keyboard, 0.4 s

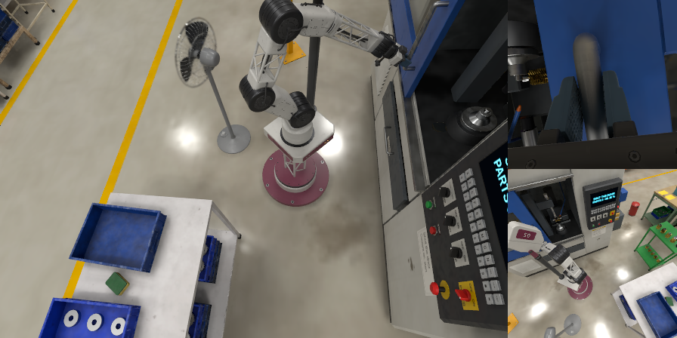R 645 1107 1114, 82 56 -11, 13 0 99, 22. Camera 1305, -12 89 44, 99 14 0

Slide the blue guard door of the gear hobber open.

> a4 z40
